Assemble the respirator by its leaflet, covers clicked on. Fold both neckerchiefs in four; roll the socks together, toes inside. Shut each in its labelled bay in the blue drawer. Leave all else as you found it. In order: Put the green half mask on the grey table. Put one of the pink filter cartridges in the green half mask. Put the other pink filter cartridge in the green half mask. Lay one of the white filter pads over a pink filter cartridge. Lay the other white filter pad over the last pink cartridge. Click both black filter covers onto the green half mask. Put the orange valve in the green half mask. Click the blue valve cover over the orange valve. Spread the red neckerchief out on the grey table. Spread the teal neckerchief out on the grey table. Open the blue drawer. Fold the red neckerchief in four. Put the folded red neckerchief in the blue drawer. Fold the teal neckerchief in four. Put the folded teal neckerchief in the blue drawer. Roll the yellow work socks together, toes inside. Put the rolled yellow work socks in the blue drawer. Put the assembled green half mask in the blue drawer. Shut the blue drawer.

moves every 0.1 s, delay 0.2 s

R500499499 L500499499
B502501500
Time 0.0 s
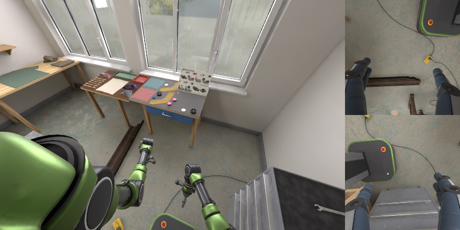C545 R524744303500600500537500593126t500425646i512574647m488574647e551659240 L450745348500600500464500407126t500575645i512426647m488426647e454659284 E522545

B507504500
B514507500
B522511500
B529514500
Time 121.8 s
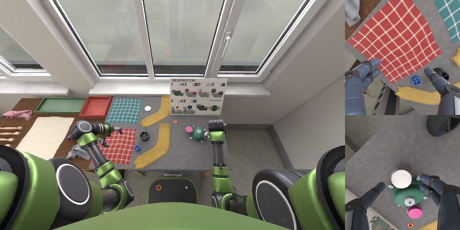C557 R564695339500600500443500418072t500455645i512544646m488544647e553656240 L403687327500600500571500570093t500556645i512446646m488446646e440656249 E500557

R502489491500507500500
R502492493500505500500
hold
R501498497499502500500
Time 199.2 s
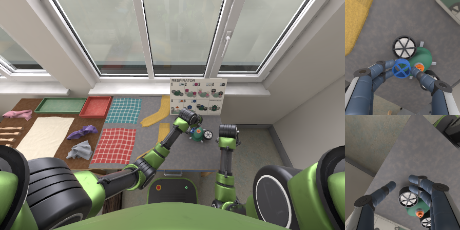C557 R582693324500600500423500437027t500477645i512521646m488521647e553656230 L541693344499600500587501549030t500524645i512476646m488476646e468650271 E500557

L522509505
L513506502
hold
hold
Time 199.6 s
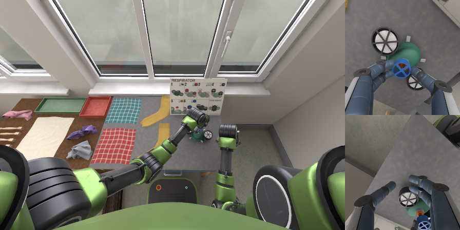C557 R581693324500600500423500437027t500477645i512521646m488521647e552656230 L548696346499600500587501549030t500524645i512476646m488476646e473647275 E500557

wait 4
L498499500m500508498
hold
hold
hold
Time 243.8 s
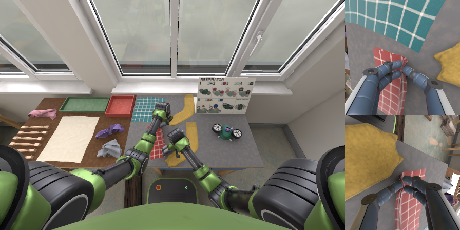C557 R488712310446582481423443474012t500485645i512514646m488514646e554656245 L478712362459591492589542518012t500515644i512486646m488486646e457648281 E500557

R506499500 L506498500
R509499501 L509498501t500499500m500501500
R510498501 L511498501
R511497502t500499501 L512496502
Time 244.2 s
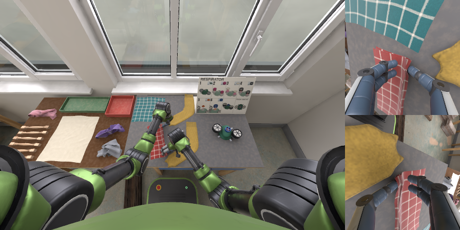C557 R489711311446582481423443474021t500481645i512519647m488519647e555656245 L479711362458591492589542518022t500520645i512481646m488481646e458648282 E500557

R511494502 L512494502
R510489502 L510489502
R509484501t500501500 L509484501
R507477500 L507476500
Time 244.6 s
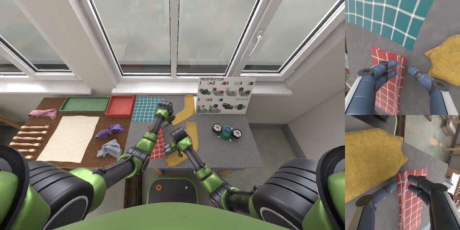C557 R493710311446582481423443474023t500479646i512519647m488519647e555656244 L483710363458591492589542518021t500520645i512481646m488482646e459647283 E500557

R505471500 L505470499
R503466500 L502466500
R501466500 L500466499
R500475499 L500475500
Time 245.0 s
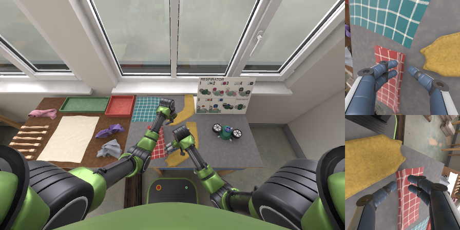C557 R495702312446582481422443474022t500480646i512519647m488519647e555656243 L485702363459591492589542518021t500520645i512481646m488482646e460646284 E500557

hold
hold
hold
hold
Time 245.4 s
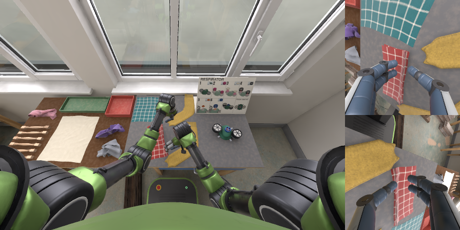C557 R496695312446582482422443474022t500480646i512519647m488519647e555656244 L485695363459591492589542518021t500520645i512481646m488482646e460646285 E500557

R499498506502497499500t500496500i500503500m500504500 L493498504501497499500t500505500i500495500m500495500
R498497514503493498500t500488500i500512500m500512500 L485497510502493498500t500513500i500487500m500487500
R497495524505489497500t500486500i500514500m500514500 L476495518503488497500t500514500i500486500m500486500
R496495531506487496500 L470495522504485496500i500490500
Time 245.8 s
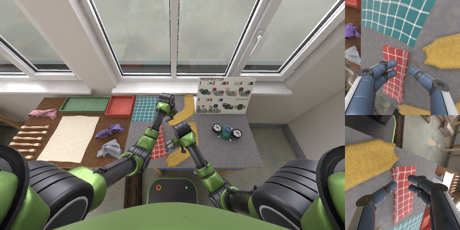C557 R495694314447583481423444470030t500476646i512522647m488523647e554656246 L483694364460591492589541521030t500524645i512477647m488477647e460646285 E500557

R495495536507485495500i500505500 L466495525505483496500
R495494538508484494500 L464495525505482496500
R494494540508483494500 L463494525505481496500
R494494541508483494500 L463494524506481496500
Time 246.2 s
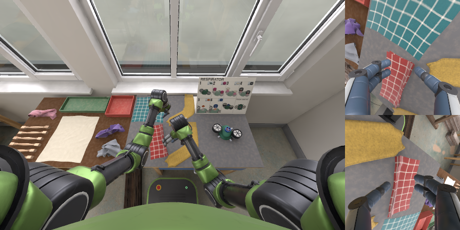C557 R494693325455587479427450454050t500466646i512533647m488533647e548655256 L473693373466593489585536539050t500534645i512467647m488467647e456645289 E500557

R494495543508483494500 L464495524506481496500
R494495543508483495500 L464496523506481496500
R493496544509483495500 L465496522505481496500
R492496545509483495500 L466496521505481496500
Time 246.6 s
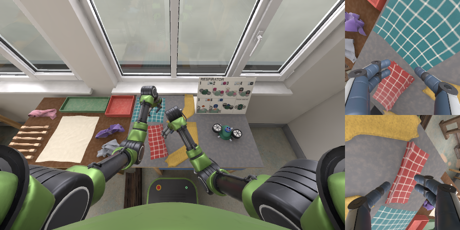C557 R493691340465591478435460436050t500466646i512533647m488533647e542652267 L461691381473596488575528560050t500534645i512467647m488467647e451643292 E500557

R491497546509484494500 L467497520506481496500
R491497546508484494500 L468498519506481496500
R490497547509483495500 L468498519506481496500
R489497547509483495500 L469498518506481496500
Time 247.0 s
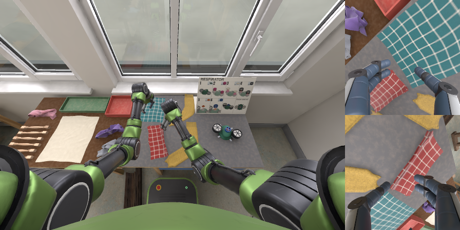C557 R490690358477595481449472419050t500466646i512533647m488533647e536648278 L448691389482598488559520578050t500534645i512467647m488467647e446641295 E500557

R489498548509483495500 L470498517505481496500
R488499548508483495500 L472499517505481496500
R487499548508483495500 L472499517506481496500
R486500549509483495500 L473500516506481496500
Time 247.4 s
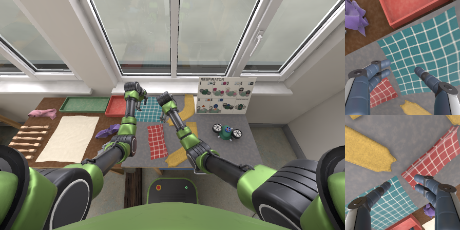C557 R487690372485598485463481409050t500466646i512533647m488533647e530641289 L439690395489599490543513589050t500534645i512467647m488467647e442639298 E500557

R485500549509484495500 L474500515506481496500
R484500549509484495500 L476500515505481496500
R485500545508485495500 L479501514505482496500
R486501541508486496500 L482501512505484497500
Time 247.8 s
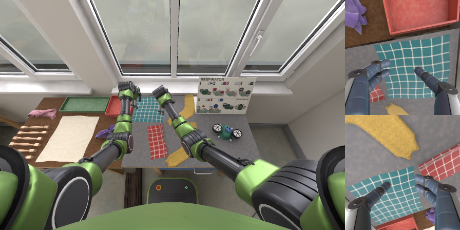C557 R482691389494600492481491402050t500466646i512533647m488533647e524630300 L431691401496600495522506597050t500534645i512467647m488467647e439638300 E500557

R489501533506489497500 L486501509504487498500
R491500524505491498500 L490500507503490498500
R495499514 L494499504502494499500
hold
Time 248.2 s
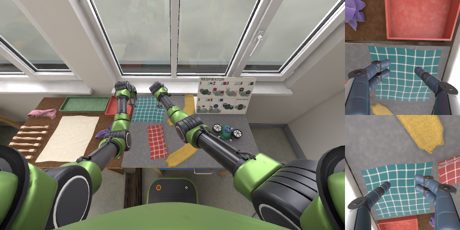C557 R477691402499600498495498400050t500466646i512533647m488533647e518616311 L425692405500600499505501600050t500534645i512467647m488467647e437636302 E500557

hold
hold
hold
hold
hold
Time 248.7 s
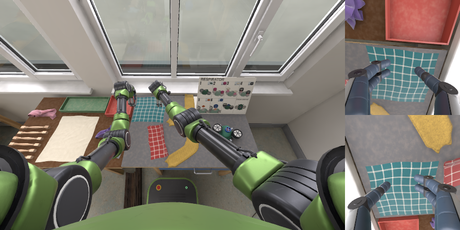C557 R477691404500600500498500400050t500466646i512533647m488533647e517613313 L424692405500600500503500600050t500534645i512467647m488467647e437636302 E500557

R502498497 L501499498
R503498497 L502498498
hold
hold
L501499499
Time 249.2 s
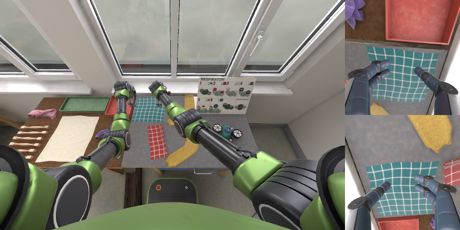C557 R477691404500600500497500400050t500466646i512533647m488533647e517614312 L425691405500600500503500600050t500534645i512467647m488467647e437636301 E500557

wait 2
L501499499
R501503498e500503501 L501503499e500503503
R501511498e500511501 L501511499e500511503
R502521498e499519502 L501521499e500520503
R502528498e499521503 L501529499e500524502
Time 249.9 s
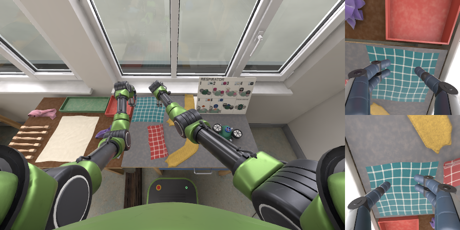C557 R477692404500600500497500400050t500466646i512533647m488533647e517616312 L425692405500600500503500600050t500534645i512467647m488467647e437638302 E500557

R501531498e498520504 L501531499e500525502
R501530498e498519504 L501530499e500525502
R501526498e499521503 L501527498e500525502
R502519498e500526500 L501520498e500524502
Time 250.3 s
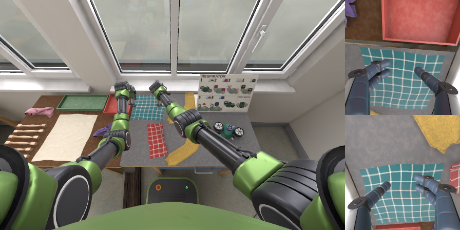C558 R476695402500600500497500400050t500466646i512533647m488533647e516617311 L424695404500600500503500600050t500534645i512467647m488467647e436640300 E500557

R501510499e501521500 L501511499e500517502
Re500510500 Le500508503
hold
hold
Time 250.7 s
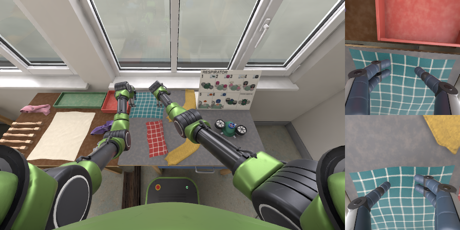C557 R475696402500600500499500400050t500466646i512533647m488533647e518619311 L423697402500600500501500600050t500534645i512467647m488467647e437641299 E500557

hold
R502499498
hold
R503501498 L501501499
R504504498 L501504499
R506507499 L501506500
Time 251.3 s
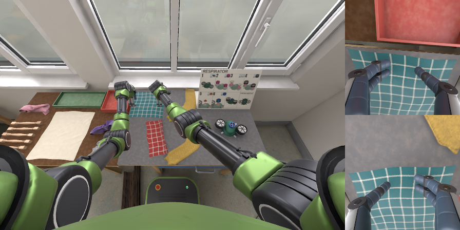C558 R477690403500600500498500400050t500466646i512533647m488533647e517613311 L424691404500600500503500600050t500534645i512467647m488467647e437635301 E500557

R506509499 L501508500
R506508499 L501507500
L501504500
R502500499
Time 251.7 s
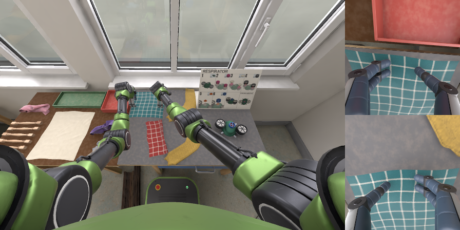C558 R478694403500600500498500400050t500466646i512533647m488533647e518612312 L424693404500600500503500600050t500534645i512467647m488467647e437635301 E500557

hold
hold
hold
hold
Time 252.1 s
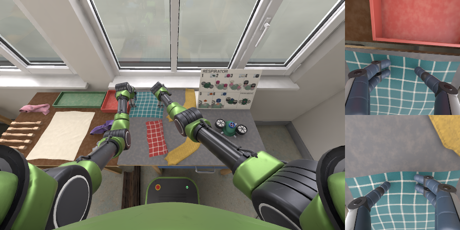C558 R478694403500600500498500400050t500466646i512533647m488533647e517612312 L424694405500600500503500600050t500534645i512467647m488467647e437635301 E500557

R502500498 L501500499
R502501498 L501501499
R502502498 L501502499
R501502498 L501503499
R501503497 L501503499
R502503497 L501503499
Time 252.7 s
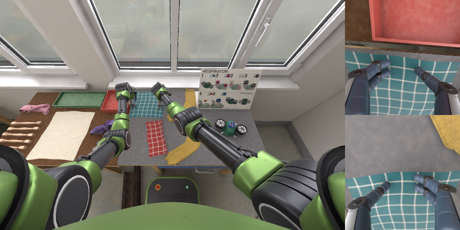C558 R478695403500600500498500400050t500466646i512533647m488533647e517610313 L424695405500600500503500600050t500534645i512467647m488467647e437635301 E500557

hold
L501503499
hold
hold
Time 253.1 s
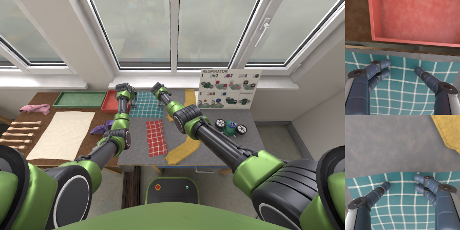C558 R478695404500600500498500400050t500466646i512533647m488533647e516609315 L424695405500600500503500600050t500534645i512467646m488467646e436635302 E500557

Rt500505500i500495500m500495500 Lt500495500i500504500m500505500
hold
R502502497t500505500m500495500
Rt500505500i500495500m500495500 Lt500495500i500504500m500505500
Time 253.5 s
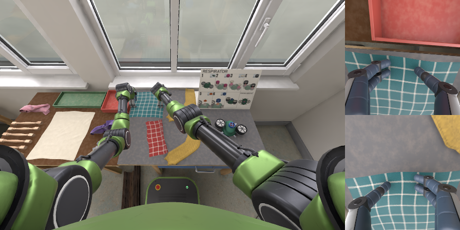C558 R478695404500600500498500400045t500468646i512531646m488531647e516608315 L424695405500600500503500600045t500532645i512469646m488469646e436634302 E500557

Rt500505500i500495500m500495500 Li500504500
R502503496t500505500i500495500m500495500 Lt500496500i500504500m500504500
Rt500505500i500495500m500495500 Lt500496500i500504500m500504500
Rt500505500i500495500m500495500 Lt500496500i500504500m500504500
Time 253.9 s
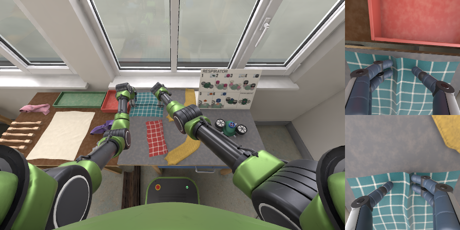C558 R478695404500600500498500400035t500473646i512525646m488526647e517609315 L424695405500600500503500600037t500527645i512472646m488473646e436635302 E500557

Rt500505500i500496500m500495500 Lt500496500i500504500m500504500
Rt500505500i500496500m500495500 Lt500496500i500504500m500504500
Rt500505500i500496500m500495500 Lt500496501i500504501m500504501
Rt500505500i500496500m500495500 Lt500496501m500504501
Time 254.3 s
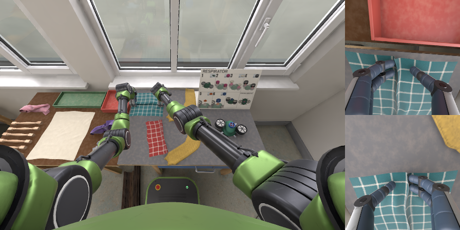C558 R478695404500600501498501400025t500478645i512520646m488520647e517609314 L424695405500600500503500600029t500523645i512476646m488478646e436635302 E500557

Rt500505500i500496500m500495500 Lt500496500i500504500m500504500
Rt500505500i500496500m500495500 Lt500494500i500505500m500505500
Rt500504500i500496500m500495500 Lt500494500i500505500m500505500
Rt500505500i500496500m500495500 Lt500495500i500504500m500505500
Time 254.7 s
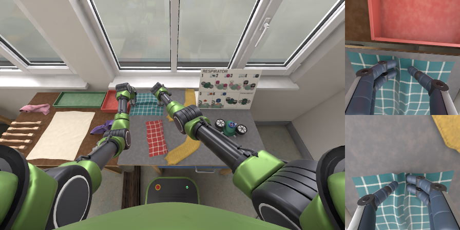C558 R478695404500600501498501400014t500484645i512516646m488515647e517609314 L424695405500600500503500600018t500517645i512481646m488483647e436635302 E500557

Rt500499500i500496500m500494500 Lt500495500i500505500m500505500
Rt500499500i500496500m500494500 Lt500495500i500505500m500505500
Ri500496500m500494500 Lt500495500m500505500
R502502497500500499500i500495500m500494500 Lt500495500i500505500m500505500
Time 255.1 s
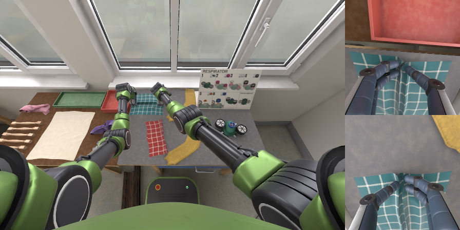C558 R478695404499600500498500400009t500485645i512512646m488511647e517609314 L425695405500600500503500600009t500512645i512486646m488487647e436635302 E500557

Rm500494500 Lt500495500i500505500m500505500
Ri500495500m500495500 Lt500495500i500505500m500505500
Ri500496500m500495500 Lt500495500i500505500m500505500
R503503497i500496500m500496500 L500503498t500500499i500506500m500506500
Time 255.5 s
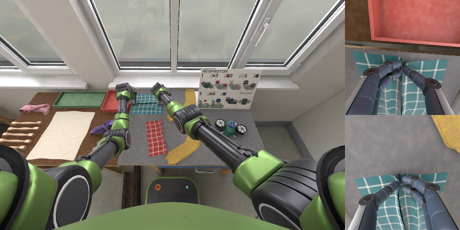C558 R478695404500600501498501400003t500485645i512506646m488504647e516609315 L424695406500600500503500600000t500507646i512490647m488491647e436635302 E500557

Ri500496500 L500503498t500500499i500507499m500504499
Ri500496500 Lt500496499i500503499
Rt500507498i500496498m500495498 Lt500487495i500507496m500508496
Rt500515494i500491495m500489495 Lt500480490i500512493m500514493
